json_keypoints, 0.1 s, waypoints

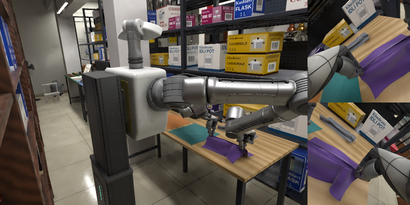R 513 -241 65, 0 1 -100, 100 1 0, 0, tips 18 45 134, 18 61 135, 7 48 68, -11 47 60. L 513 -32 66, 0 0 -100, -100 0 0, 0, tips 17 -42 135, 18 -57 136, 7 -49 68, -11 -47 60. Base. Camera -339 -766 597, 51 82 -28, 84 -54 -6
{"right": {"points": [512.8, -241.4, 184.8, 503.3, -240.6, 64.8, 523.3, -240.5, 64.8], "thumb": [17.7, 45.2, 133.8], "index": [18.1, 60.8, 135.4], "middle": [6.9, 48.4, 68.1], "ring": [-11.0, 47.0, 60.0]}, "left": {"points": [513.6, -32.2, 185.7, 503.2, -32.0, 65.7, 523.2, -32.0, 65.6], "thumb": [17.0, -41.6, 135.2], "index": [17.8, -57.2, 136.0], "middle": [6.8, -48.6, 67.7], "ring": [-11.1, -46.9, 60.3]}, "base": [0.0, 0.0, 0.000]}

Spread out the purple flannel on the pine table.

{"right": {"points": [516.9, -243.2, 202.7, 509.1, -242.7, 82.6, 529.1, -242.6, 82.9], "thumb": [19.2, 58.5, 129.4], "index": [20.0, 47.0, 130.6], "middle": [6.9, 48.4, 68.0], "ring": [-10.9, 47.1, 60.0]}, "left": {"points": [519.2, -29.7, 203.3, 509.5, -30.1, 83.2, 529.5, -30.0, 83.3], "thumb": [18.8, -60.6, 129.1], "index": [20.7, -38.6, 129.8], "middle": [6.8, -48.6, 67.6], "ring": [-11.0, -47.0, 60.3]}, "base": [0.3, 0.0, 0.000]}
